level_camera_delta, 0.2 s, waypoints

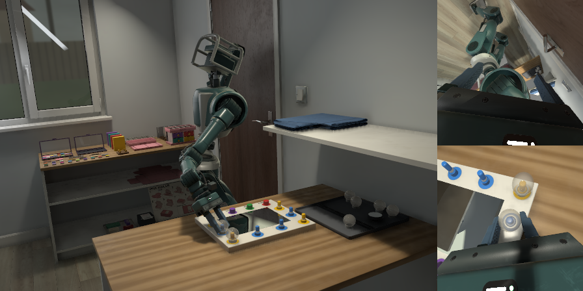R -22 570 1276, 51 77 -38, -57 -4 -82, 41. L -2 201 2411, 22 81 -54, 89 -40 -23, 110. Base. Camera 618, -1 21 98, 100 6 0

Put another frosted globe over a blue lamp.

R501498500502500498489 L500499499500500500500 B500500500
